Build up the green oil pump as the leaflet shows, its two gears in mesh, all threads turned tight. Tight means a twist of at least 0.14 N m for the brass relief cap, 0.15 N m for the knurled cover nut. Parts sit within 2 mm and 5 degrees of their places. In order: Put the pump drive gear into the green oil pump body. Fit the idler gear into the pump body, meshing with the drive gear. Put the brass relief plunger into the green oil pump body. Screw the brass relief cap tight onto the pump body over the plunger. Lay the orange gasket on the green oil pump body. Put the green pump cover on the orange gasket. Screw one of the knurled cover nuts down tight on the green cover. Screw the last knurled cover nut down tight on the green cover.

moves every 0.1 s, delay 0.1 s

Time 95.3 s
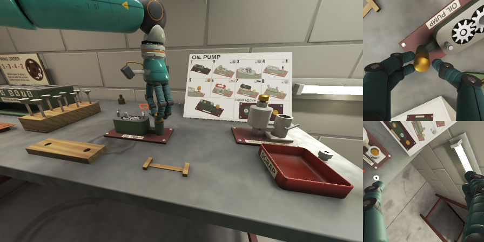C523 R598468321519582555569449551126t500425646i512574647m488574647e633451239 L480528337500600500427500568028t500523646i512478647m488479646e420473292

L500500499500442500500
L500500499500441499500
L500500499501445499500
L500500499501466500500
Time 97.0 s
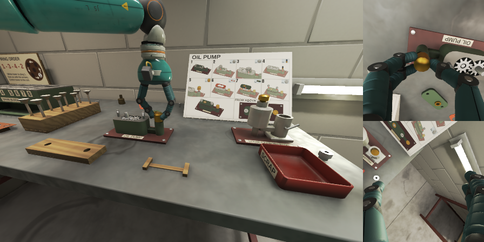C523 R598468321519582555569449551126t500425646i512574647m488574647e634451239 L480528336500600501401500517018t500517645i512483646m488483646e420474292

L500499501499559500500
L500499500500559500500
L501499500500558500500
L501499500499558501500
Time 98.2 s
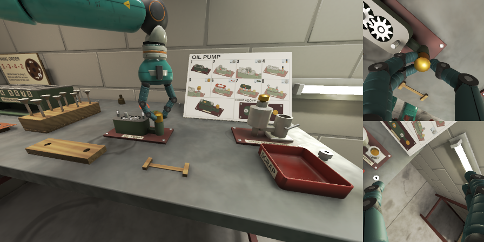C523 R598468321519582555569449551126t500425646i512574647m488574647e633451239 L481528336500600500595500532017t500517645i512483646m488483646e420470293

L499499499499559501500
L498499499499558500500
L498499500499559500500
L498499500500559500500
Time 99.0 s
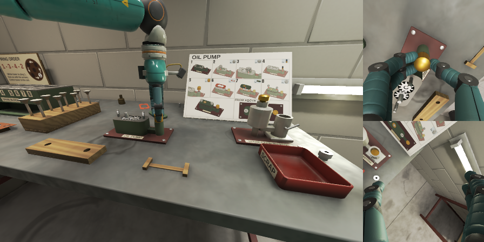C523 R598468321519582555569449551126t500425646i512574647m488574647e633451239 L480528336500600500512500401017t500517645i512483646m488483646e420468293

L498499501500559500500
L499499501499555501500
L499499500499534501500
hold
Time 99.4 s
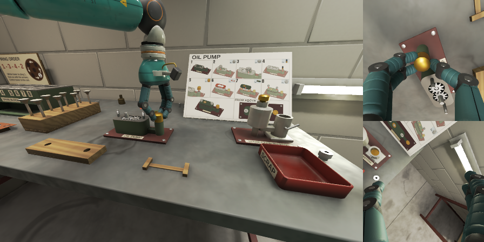C523 R598468321519582555569449551126t500425646i512574647m488574647e633451239 L480528336500600500432500427017t500517645i512483646m488483646e419468293

hold
L499499500500500500500
hold
Lt500489496i500509497m500508498
Lt500496499i500503499m500503499
L500499500500498500500t500501500i500499500m500499500
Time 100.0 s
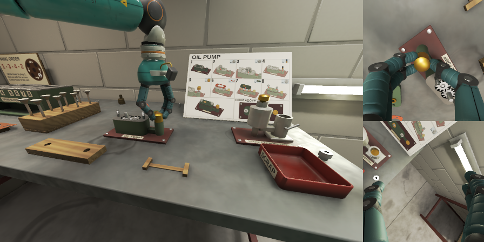C523 R598468321519582555569449551126t500425646i512574647m488574647e633451239 L480528336500600500425500434018t500517645i512483647m488482646e419468293

L500500500500494500500t500502500i500498500m500498500
L500500500500487500500t500503500i500497500m500497500
L500500500501471500500
L501500500501455500500
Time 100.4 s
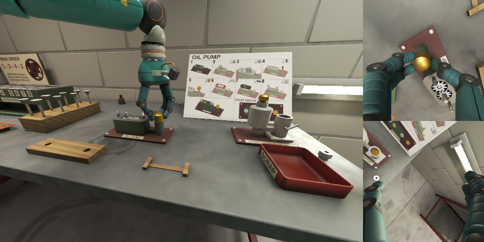C523 R598468321519582555569449551126t500425646i512574647m488574647e633451239 L480528336500600500436500423024t500520646i512480647m488480646e419468293

L501500499501447500500m500501500
L501500499500445500500t500502500i500499500m500501500
L501500500500445499500m500499500
L501500500501445500500
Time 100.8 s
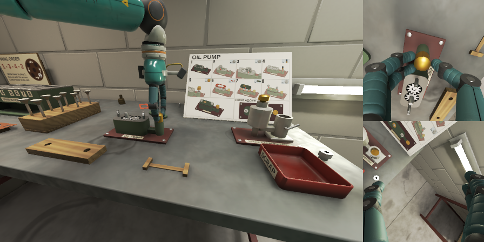C523 R598468321519582555569449551126t500425646i512574647m488574647e634451239 L480528336500600500510500401026t500522646i512478647m488480646e420468293

L501500500501445500500
L501500500501446500500
L500500501501445500500
L500500501501445500500
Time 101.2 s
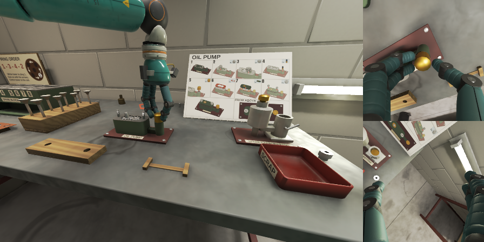C523 R598468321519582555569449551126t500425646i512574647m488574647e633451239 L480528336499600500580500440028t500523646i512478647m488478646e420469293

L500500501501445500500
L500500501501450500500
L501500500500469499500
L501500500500489499500
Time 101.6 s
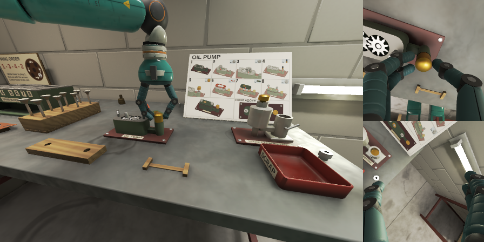C523 R598468321519582555569449551126t500425646i512574647m488574647e634451239 L480528336500600500599500512028t500523646i512478647m488478646e420470293

L500499500500498500500
hold
L500500500t500495500i500505500m500503500
Lm500504500
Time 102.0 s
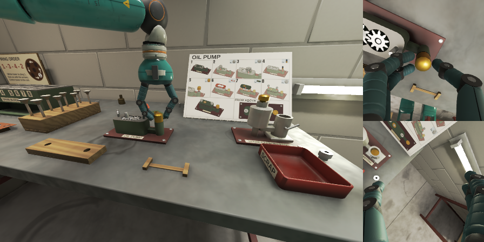C523 R598468321519582555569449551126t500425646i512574647m488574647e634451239 L480528336500600500599500517028t500523646i512478647m488478646e420470293

Lt500495500i500506500m500504500
L500500500500501500500t500500499i500506500m500504501
L499500500500503500500i500501499m500504500
L499500500500508500500i500500499m500505500
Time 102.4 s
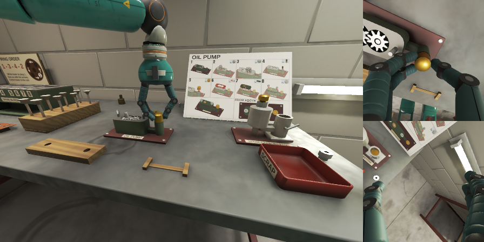C523 R598468321519582555569449551126t500425646i512574647m488574647e633451239 L480528336500600500599500515021t500520646i512483647m488482647e420470293

L500500500500516500500t500495499i500505499m500503499
L501500500500531500500t500485495i500512496m500508497
L500500499500546500500t500484494i500513496m500509496
L500500499499552500500t500483494i500514495m500511496
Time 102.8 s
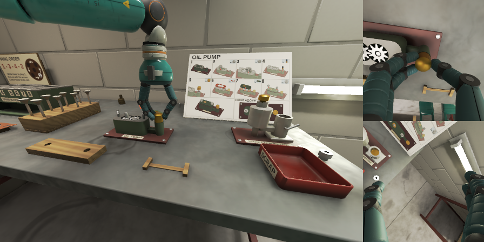C523 R598468321519582555569449551126t500425646i512574647m488574647e634451239 L480528336500600500598500480018t500519645i512484647m488484647e420470293

L500500499499553500500t500483493m500512495
L499499499499554500500t500482492i500515494
L499499499499554500500
L499500499500554500500t500481492i500517494m500513495
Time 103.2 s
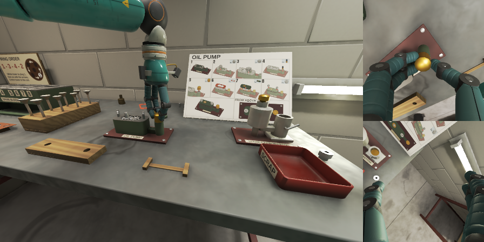C523 R598468321519582555569449551126t500425646i512574647m488574647e633451239 L480528336500600500553500415017t500518645i512484647m488485646e420469293

L499499499500551500500t500479491i500519493m500515494
L499499499499532500500t500477489i500521491m500517493
Lm500514494
L501499499500502500500i500523490
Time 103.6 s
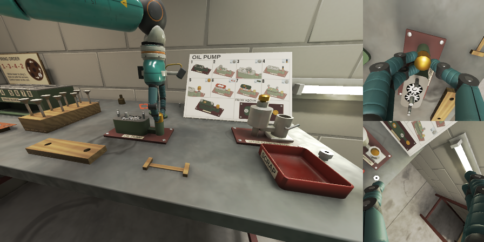C523 R598468321519582555569449551126t500425646i512574647m488574647e634451239 L480528336500600500498500400016t500518645i512483647m488487646e419468293

hold
hold
L501499499499508500500
L501499499499517500500
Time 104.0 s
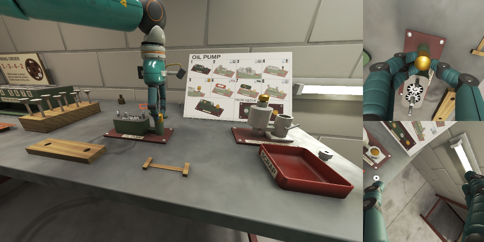C523 R598468321519582555569449551126t500425646i512574647m488574647e634451239 L480528336500600501496501400016t500518645i512483647m488487646e419468292

L501499499499524500500
L501499499500526500500
L502499499500518500500i500525489m500511495
Li500527488
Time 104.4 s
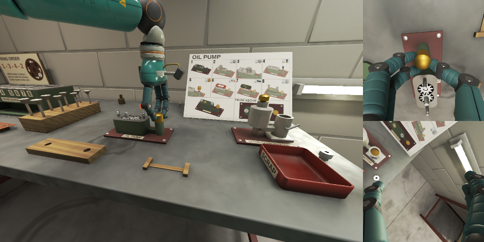C523 R598468321519582555569449551126t500425646i512574647m488574647e634451239 L479528336500600501465501406014t500517644i512481647m488490645e419468292

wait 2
Lt500486494i500516494m500505498
Lt500498502i500506500m500488505
Lt500527508i500480505m500471507
Lt500547504i500460503m500443502
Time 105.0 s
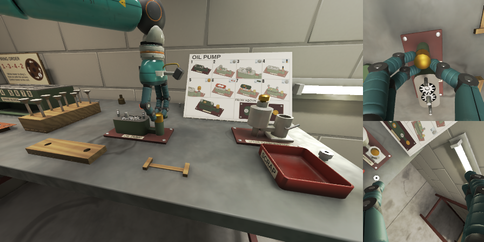C523 R598468321519582555569449551126t500425646i512574647m488574647e634451239 L479528336500600501463501407019t500518646i512480648m488485648e419468292

Lt500546500i500458500m500450498
Lt500534494m500467495
Lt500518495i500478495m500484496
Lt500508497i500486496
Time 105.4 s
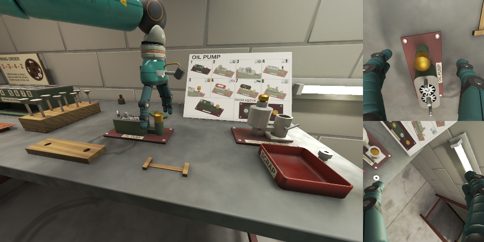C523 R598468321519582555569449551126t500425646i512574647m488574647e633451239 L480528336500600500462500407117t500569648i512438650m488432648e419468293

Lt500504498
L500497499503500499500t500493499i500506498m500507499
L500492497509500497500t500489499i500510499m500511499
L500485494517500494500t500488499i500510499m500510499
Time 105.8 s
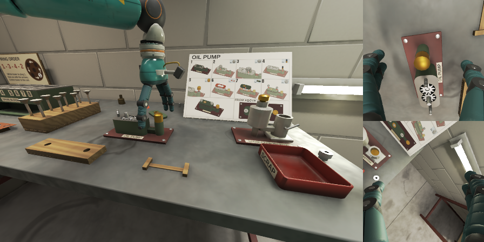C523 R598468321519582555569449551126t500425646i512574647m488574647e633451239 L480527335501600504462504408121t500570646i512432647m488432647e418468292

L500477491526500491500t500491500i500511500m500510500
L501472490530500489500t500493500i500512500m500512500e459496482
L502469490528501489500t500494500i500512500m500512500
L502467491523501491500t500494500i500512500m500511500
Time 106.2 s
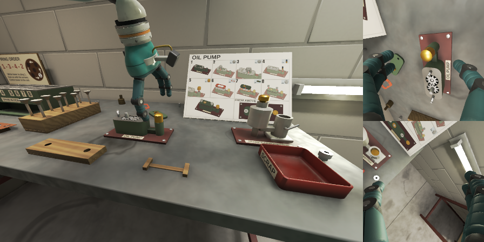C523 R598468321519581555569449551126t500425646i512574647m488574647e634451239 L480516333514590542466544417094t500558646i512446647m488446647e403465287

L501474495513500495500t500494500i500512495m500512496
L500484499t500493500i500512490m500512491
L500493500501500500500t500492500i500512485m500513485
Lt500491496i500504493m500504493
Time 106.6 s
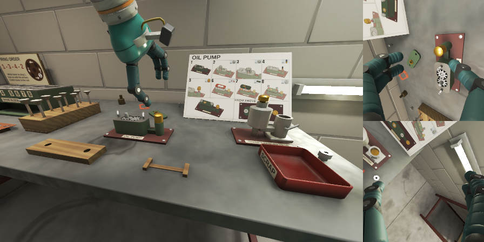C523 R598469321519582555569449551126t500425646i512574647m488574647e634451239 L481507331519580556469560426071t500550646i512463640m488462641e397463283

Lt500491492i500503493m500503493
L500500500t500491489i500501497m500502496
hold
Lt500496494
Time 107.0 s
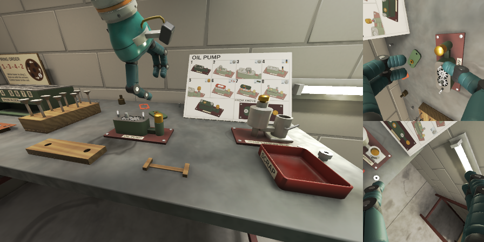C523 R598468321519582555569449551126t500425646i512574647m488574647e634451239 L481506331519580557469560426053t500538637i512468631m488468631e397463283

Lt500497496
Lt500497498i500501500
Lt500498501i500503499m500503499 B501502498
Lt500499499i500500499m500499500 B502505495
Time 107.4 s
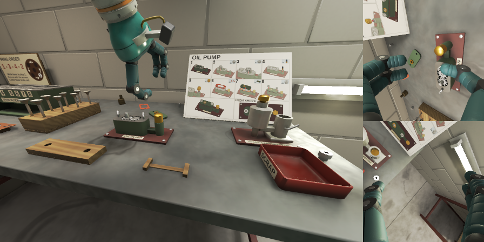C523 R598468321519582555569449551126t500425646i512574647m488574647e634451239 L481506331519580557468560426049t500534631i512468631m488468630e397463283

Lt500500498i500499500m500499500 B503509491
B505513487
B507517483
B508520480
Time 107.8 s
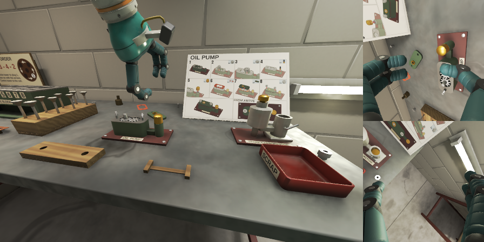C524 R599473323519581555569449551126t500425646i512574647m488574647e635456241 L482511333519580557469560426048t500533630i512468630m488468630e398467284

B509523477
B510526475
B511528472
B512530469
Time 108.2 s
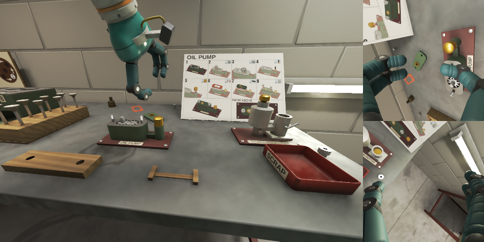C523 R599472320520581554570449550126t500425646i512574647m488574647e634455238 L482510331520580556468560427048t500533630i512468631m488468630e398466283

B513532467
B514535465
B515536464
B515537463
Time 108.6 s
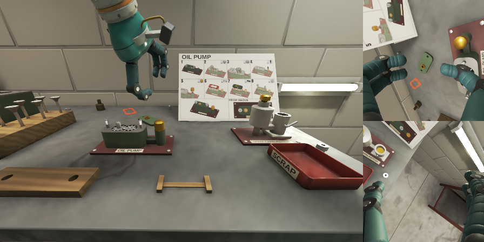C522 R600471320520581554570449550126t500425646i512574647m488574647e636453238 L483508331520580556468560427048t500533630i512468631m488468630e399465282

B515537463
B515537462
B516537462
B516537462
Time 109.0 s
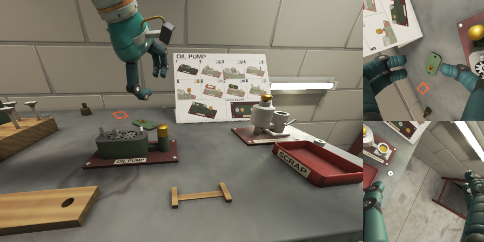C523 R599472323520581554570449550126t500425646i512574647m488574647e634455241 L481510335520580556467560427048t500533630i512468631m488468630e397467285

B515537464
B514535465
B513533467
B512531468
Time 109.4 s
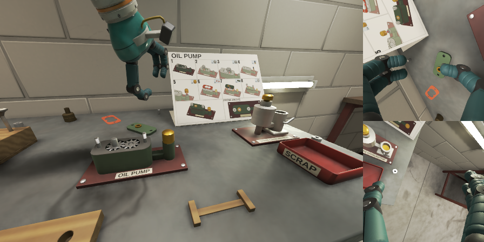C523 R600472321520581554570449550126t500425646i512574647m488574647e635454239 L483510333520580556467560427048t500533630i512468631m488468630e399466285

B512529471
B511526474
B509523476
B508521479
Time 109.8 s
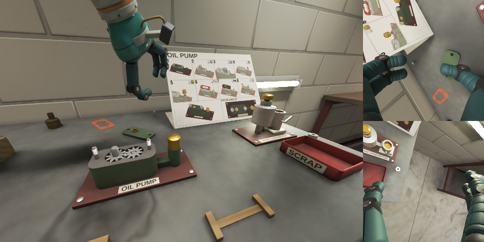C523 R604471319520581554570449550126t500425646i512574647m488574647e640454236 L487509331520580556467560427048t500533630i512468631m488468630e403466283

B507518482
B505514486
B504510490
B503506494
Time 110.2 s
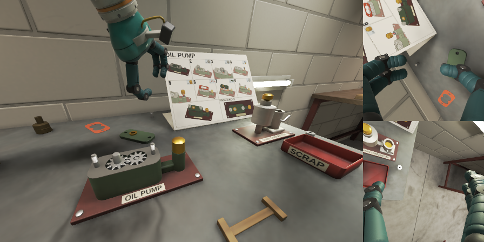C523 R597470321519582555569449552126t500425646i512574647m488574647e634452239 L480508330519580557469560426048t500533630i512468631m488468630e396464281

B501503497
hold
hold
hold
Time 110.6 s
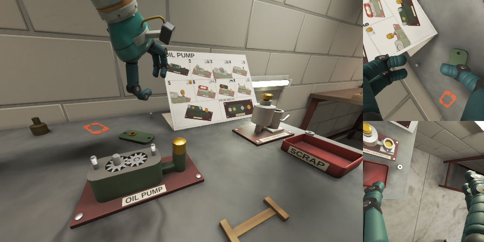C523 R597470321519582555569449552126t500425646i512574647m488574647e633452239 L480508330519580557469560426048t500533630i512468631m488468630e396464281

hold
L496500501504494499500
L490500502508486497500
L482501504514475493500
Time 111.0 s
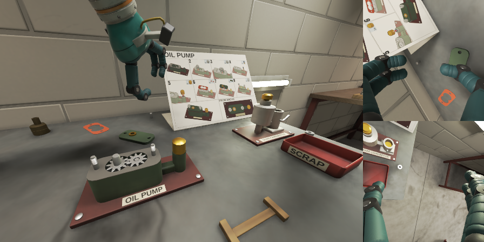C523 R597470321519582555569449552126t500425646i512574647m488574647e633452239 L478508330516578561475563427049t500533630i512468631m488468630e396464281

L475502506518465489500
L472501508518459485500
L470501509517458481500e512512506
L468501510514458478500e509491506
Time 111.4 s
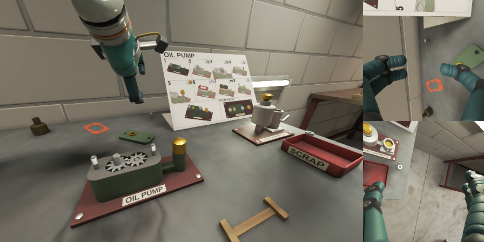C523 R597470321519582555569449552126t500425646i512574647m488574647e633452239 L466508334489560579524579444049t500533630i512468631m488468630e398472282

L468499511511460476500e507476505
L468500511507461474500e503469502
L467503511504462472500e499470499
L466510511500463470500e490488495
